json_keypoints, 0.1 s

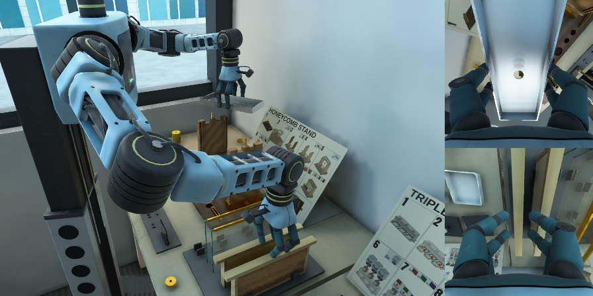R 446 -335 160, 0 0 -100, -32 95 0, 30, tips 19 -23 132, 19 24 131, -19 23 131, -19 -24 131. L 440 234 318, 3 -2 -100, -68 -73 0, 84, tips 19 49 131, 19 -50 132, -19 -50 132, -19 50 132. Base. Camera 242 -854 717, 13 87 -48, 99 -15 0
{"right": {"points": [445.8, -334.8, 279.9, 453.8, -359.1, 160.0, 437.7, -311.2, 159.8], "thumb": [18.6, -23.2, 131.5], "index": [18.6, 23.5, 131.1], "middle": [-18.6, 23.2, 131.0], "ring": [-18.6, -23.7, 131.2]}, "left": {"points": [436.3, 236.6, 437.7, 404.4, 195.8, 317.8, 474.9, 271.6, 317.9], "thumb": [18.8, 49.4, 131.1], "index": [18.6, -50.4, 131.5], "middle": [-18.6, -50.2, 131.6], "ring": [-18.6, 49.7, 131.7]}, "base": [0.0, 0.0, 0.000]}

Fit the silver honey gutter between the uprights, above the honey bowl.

{"right": {"points": [445.7, -335.0, 279.8, 453.7, -359.3, 159.9, 437.6, -311.3, 159.7], "index": [18.6, 24.0, 131.0], "middle": [-18.6, 23.2, 130.9]}, "left": {"points": [424.2, 163.5, 450.1, 387.6, 136.6, 330.6, 465.7, 178.3, 330.0], "thumb": [18.8, 28.4, 131.1], "index": [18.6, -16.3, 129.5], "middle": [-18.6, -16.1, 129.4], "ring": [-18.6, 16.7, 129.7]}, "base": [0.0, -0.1, 0.000]}
